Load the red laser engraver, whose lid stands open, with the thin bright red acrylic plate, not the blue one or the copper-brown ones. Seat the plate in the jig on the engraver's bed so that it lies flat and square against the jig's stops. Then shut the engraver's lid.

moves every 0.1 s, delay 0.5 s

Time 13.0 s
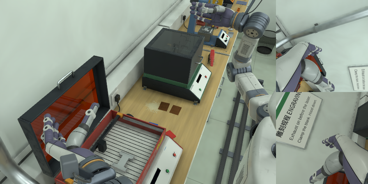C540 R556589478401483500497520598096t515488623i521606624m504606625r487607622l472604602e618667485 L463599342497483598593464496096t515512623i521394624m504394625r487393622l472396602e496675262

hold
R500497500 L500497500
R500491500e500491500 L500491500e500491500
R500482500e500482500 L500481500e500482500
R500474500e500474500 L500474500e500474500
R501469500e498470500 L501469500e499471502
R501470500e498470500 L501471500e499471502
R500473500e499473500 L500473500e500473500
R499480500e503479500 L499480500e502478497
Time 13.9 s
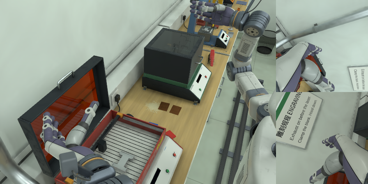C540 R556587478401484500497520598096t515488623i521606624m504606625r487607622l472604602e618666485 L463597342497483598593464496096t515512623i521394624m504394625r487393622l472396602e496674262

R499488500e503487500 L499488500e502486498
hold
hold
hold
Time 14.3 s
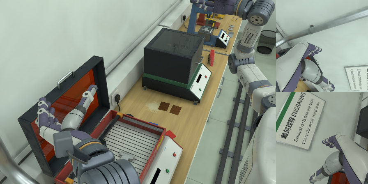C540 R556576478401483500497520598096t515488623i521606624m504606625r487607622l472604602e617655485 L463586342497483598593464496096t515512623i521394624m504394625r487393622l472396602e495663263

L500499500
hold
B500499500
B500495501
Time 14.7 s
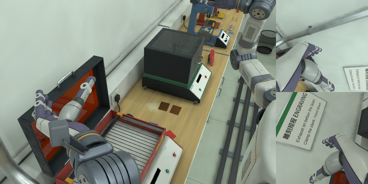C540 R556572478401484500497520598096t515488623i521606624m504606625r487607622l472604602e618649485 L463582342497483598593464496096t515512623i521394624m504394625r487393622l472396602e496657262

B500487503
B500477506
B500468508
B500460510
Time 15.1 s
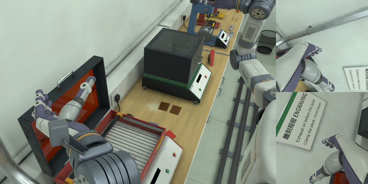C540 R556572478401484500497520598096t515488623i521606624m504606625r487607622l472604602e618649485 L463581342497483598593464496096t515512623i521394624m504394625r487393622l472396602e496657262

B499453511
B498447513
B498440515
B498435516
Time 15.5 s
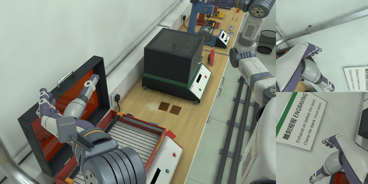C540 R556571482401484499496520598096t515488623i521606624m504606625r487607622l472604602e619649490 L465582345496482598593464497096t515512623i521394624m504394625r487393622l472396602e499657266

B497432516
B495428517
B494427518
B494427518
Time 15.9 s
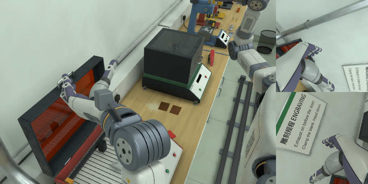C540 R561571499401484496492520598096t515488623i521606624m504606625r487607622l472604602e622649507 L475582359493482598593464500096t515512623i521394624m504394625r487393622l472396602e509657279

B493427518
B492429517
B491431517
B491435516
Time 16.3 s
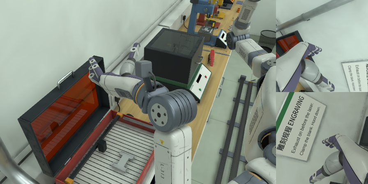C540 R567572523402484491488520597096t515488623i521606624m504606625r487607622l472604602e627649532 L487582379488483598593464505096t515512623i521394624m504394625r487393622l472396602e525657299

B491439515
B491445514
B491451512
B492459510
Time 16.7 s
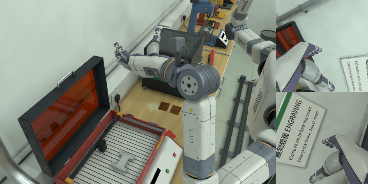C540 R573572547402483486483520596096t515488623i521606624m504606625r487607622l472604602e633649559 L501581398483483597593464510096t515512623i521394624m504394625r487393622l472396602e543657321

R499499497 B494467508
B495475507
B496483505
B498491502
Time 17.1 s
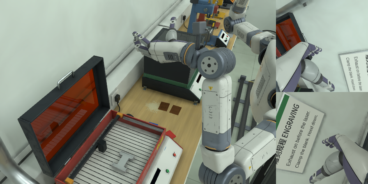C540 R578572566403483482479520596096t515488623i521606624m504606625r487607622l472604602e637649582 L513581415479483596592464514096t515512623i521394624m504394625r487393622l472396602e558657340

hold
hold
hold
hold
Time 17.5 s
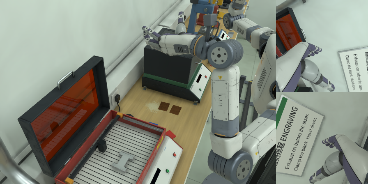C540 R581572576404483480476520595096t515488623i521606624m504606625r487607622l472604602e640649595 L519581424477483596592464516096t515512623i521394624m504394625r487393622l472396602e567657351

hold
hold
Lm500503500
Li498500500m500520498r500513502l500503502
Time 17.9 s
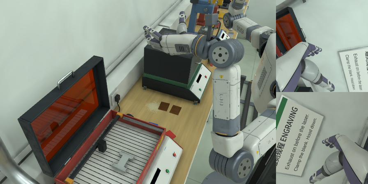C540 R581572577404484479476520595096t515488623i521606624m504606625r487607622l472604602e640649597 L519581424477483596592464516096t515512623i521394624m504394625r487393622l472396602e568657353

Li496500500m500547483r501546492l502524507
Li495500500m502556459r502561468l506556494
Lm502540454r502551450l507561465
Li498500500m502516466r501521456l504539454
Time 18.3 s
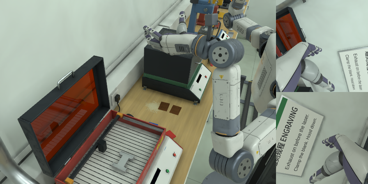C540 R582572577404483479476520595096t515488623i521606624m504606625r487607622l472604602e640649597 L520581424477483596592464516096t515512623i521394624m504394625r487393622l472396602e568657353

Lr501505475l502511464
Ll500500488
Lt500498501i499502501r501500496l501499494
L501507502498501502500t500488501i499511501
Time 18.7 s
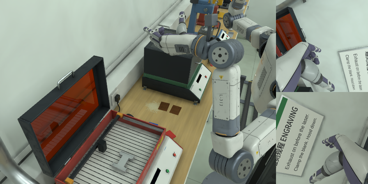C540 R581572577404484479476520595096t515488623i521606624m504606625r487607622l472604602e640649597 L519581424477483596592464516075t515512623i517395624m505449598r488449603l476438606e568657353

L502516507495502504500i500512501r500500498
L504530512491503508500t500487501i500512499
L505540516488504511500i500510491
L506548519485505513500t500497498i500507493
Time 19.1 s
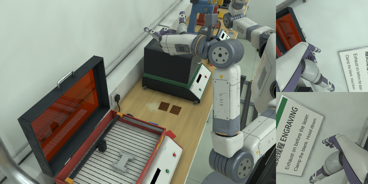C540 R581572577404483479476520595096t515488623i521606624m504606625r487607622l472604602e640649597 L519581424477483596592464516072t515512623i516395624m506456575r490460568l478462563e568657353

L506550520484505514500t500496496i500503494
L507552521484505514500t500496494i500500498
L507552521484505514500t500496493
L507552521483505514500t500496499i500503499
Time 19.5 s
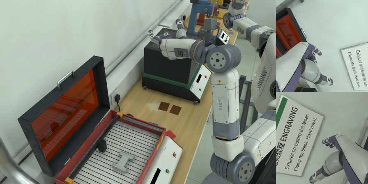C540 R581572577404483479476520595096t515488623i521606624m504606625r487607622l472604602e640649597 L521589427480489597594471516050t515498625i515410625m506456574r490460566l479461559e570661352

L507552521483505514500t500502501i499500500
L507553522483506514500t500500498i500499500
L507552522484506514500i500499500
L508552522484505514500
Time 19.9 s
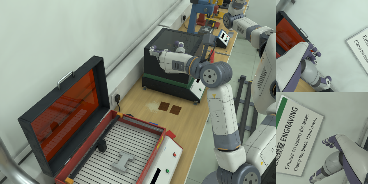C540 R581572577404484479476520595096t515488623i521606624m504606625r487607622l472604602e640649597 L523609435487506599599492514042t516493620i515415617m506456574r490460566l479461559e576671349

L508552522484505514500
L508551522484505514500
L508552522484505514500
L508552522484505514500
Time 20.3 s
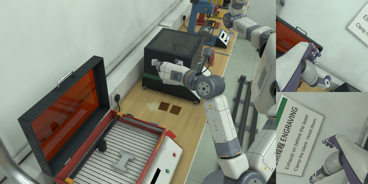C540 R581572577404484479476520595096t515488623i521606624m504606625r487607622l472604602e640649597 L526629443491526596599512506041t516492618i515415617m506456574r490460566l479461559e582679347

L508552523484506514500
L508552523483506514500
L508553523483505514500
L508552522484505514500
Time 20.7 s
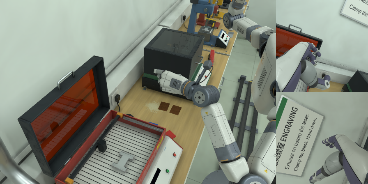C540 R581572577404483479476520595096t515488623i521606624m504606625r487607622l472604602e640649597 L529649451491544589595530495041t516491616i515416617m506456574r490460566l479461559e587685347

L509553522484505514500
L509553523484505514500e504516513
L509553523484505514500e503517515
L509552523484505514500
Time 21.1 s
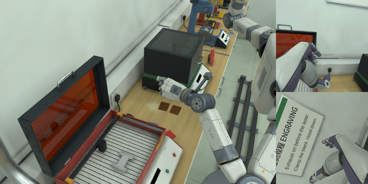C540 R581572577404484479476520595096t515488623i521606624m504606625r487607622l472604602e640649597 L531670459487560579587544480041t516491616i515416617m506456574r490460566l479461559e590691349

L509553523484505514500
L509553523483505514500
L509554523483505514500
L509555521483506512500
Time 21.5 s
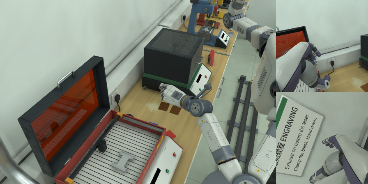C540 R581572577404484479476520595096t515488623i521606624m504606625r487607622l472604602e640649597 L534690467480573566576554464041t516491616i515416617m506456574r490460566l479461559e591698354

L508558519482506509500
L506558513481505504500
L505558509480505500500
L504554503481504494500e485496513
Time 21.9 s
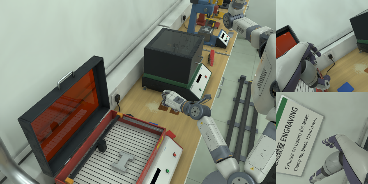C540 R581572577404483479476520595096t515488623i521606624m504606625r487607622l472604602e640649597 L537711476470581551563557447041t516491616i515416617m506456574r490460566l479461559e593705361

L503550498482503489500
L500544494483501486500
L499541491484500484500
L499540491486500485500
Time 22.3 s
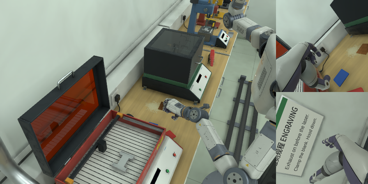C540 R581572577404483479476520595096t515488623i521606624m504606625r487607622l472604602e640649597 L540732481464587533554548430041t516491616i515416617m506456574r490460566l479461559e594711369

L499540491488500486500
L499536493491500490500
L499530495494500494500
L500519498
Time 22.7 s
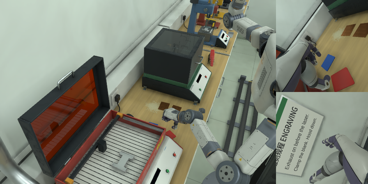C540 R581572577404484479476520595096t515488623i521606624m504606625r487607622l472604602e640649597 L541751480478597513556523420041t516491616i515416617m506456574r490460566l479461559e588709374

hold
hold
hold
L500501500
